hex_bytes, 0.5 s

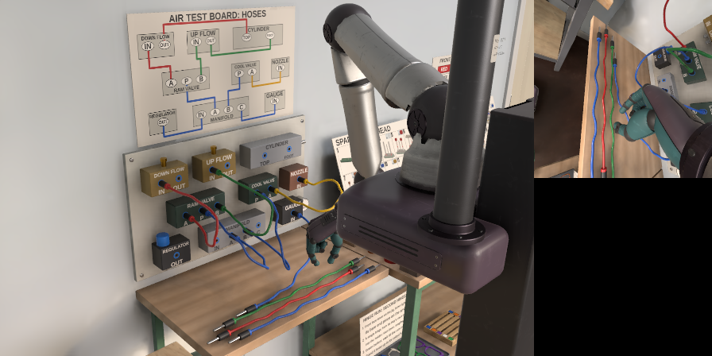R 141 663 1194, 5 97 22, -98 8 -15, 10, tips 15 29 124, 15 64 126, 6 44 74, -10 40 66, -22 40 59. Base. Camera 1604, 0 35 94, 100 0 0

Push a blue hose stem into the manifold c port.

9D89AC81B7BFB45B50E6D800800800800800800800800800800800800800800800800800800
